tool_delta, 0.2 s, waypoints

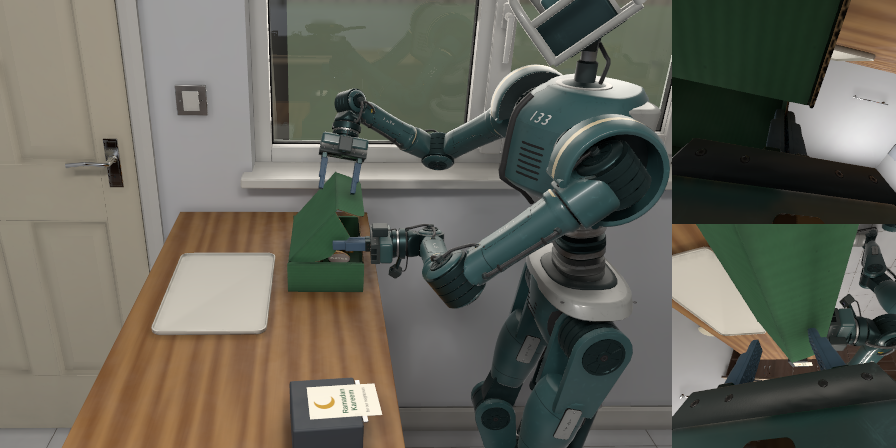R 10 550 1398, -14 83 -54, 98 18 2, 65. L 12 644 1280, -100 4 3, -3 -2 -100, 2. Base. Camera 765, 1 42 91, 100 -1 0

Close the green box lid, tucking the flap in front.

R509499513490501506496 L499500501500501499498
